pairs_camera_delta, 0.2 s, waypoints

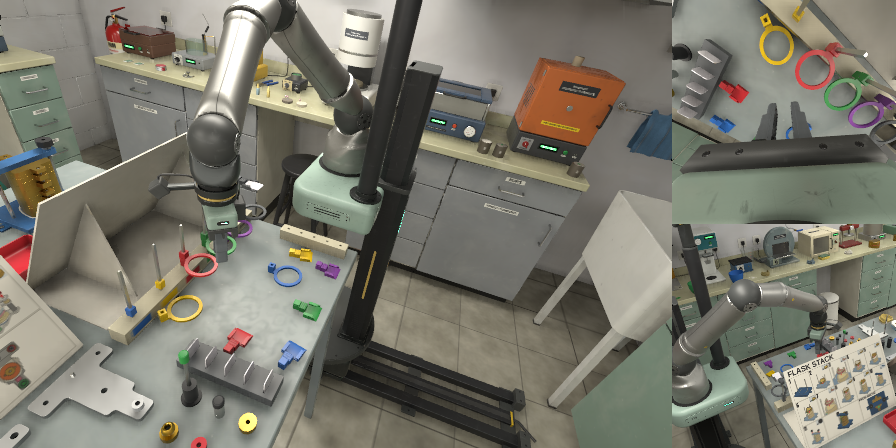R -219 52 665, -15 80 58, -40 -58 71, 18. Base. Camera 591, 14 -80 -58

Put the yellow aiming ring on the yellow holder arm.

position x=-6 y=+33 z=-13 rotation rx=+2.1 ry=-10.8 rz=-8.2 | base forward=+0 left=+0 turn_left=+0.0
